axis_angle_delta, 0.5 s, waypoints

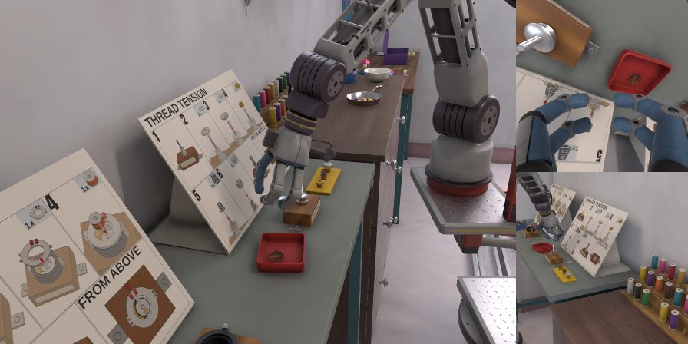R 808 411 82, 39 16 -91, -31 95 3, 30, tips 19 -23 131, 18 23 131, -18 23 131, -18 -23 130. Base. Camera 729 1150 484, 12 -90 -41, -99 -10 -7

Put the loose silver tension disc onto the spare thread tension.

position: 0.1 -12.3 -0.9; rotation: -0.07 0.16 -0.98 26.1; gripper: 3.0; thumb: 0.0 0.0 0.0; index: 0.0 0.0 0.0; middle: 0.0 0.0 0.0; ring: 0.0 0.0 0.0
base: 0.0 0.0 0.0
